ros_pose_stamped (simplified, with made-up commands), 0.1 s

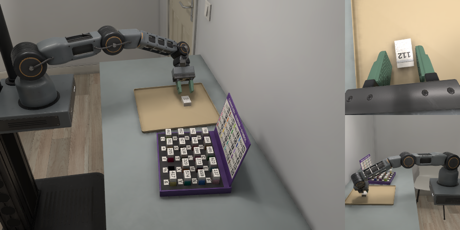R 671 44 59, 2 -73 -68, -100 -3 1, 43. Base. Camera 383 -1138 804, 15 79 -59, 98 -18 2
pose: {position: {x: 0.6706, y: 0.0442, z: 0.0595}, orientation: {x: 0.658, y: -0.638, z: 0.285, w: 0.282}}
gripper: {position: 0.0434}
base: {forward: 0.0000, left: 0.0000, turn_left: 0.000}

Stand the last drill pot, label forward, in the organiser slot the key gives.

pose: {position: {x: 0.6702, y: 0.0434, z: 0.0504}, orientation: {x: 0.657, y: -0.639, z: 0.285, w: 0.281}}
